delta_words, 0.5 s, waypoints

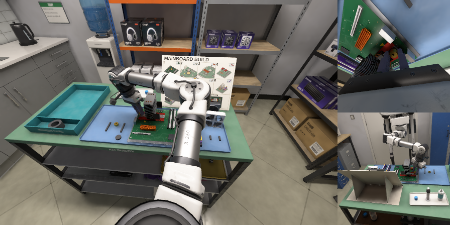R -154 482 523, 29 96 -3, -75 25 61, 23. Base. Head -11 43. Camera 540, 0 68 73, 100 0 0

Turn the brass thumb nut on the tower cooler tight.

R right 2 tipaway 20 cw 64 tipright 2 close 6 B500500500
